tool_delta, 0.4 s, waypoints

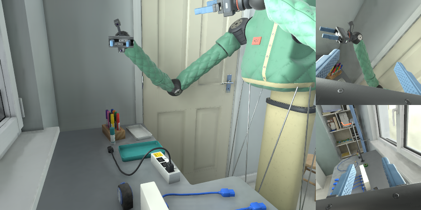R -158 -17 900, 9 11 -99, -99 -3 -10, 53. L 182 -156 893, -80 7 59, 53 -36 77, 110. Camera 503, 0 26 96, 100 0 0

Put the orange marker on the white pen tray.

R362547538455482521467 L500500500500500500500
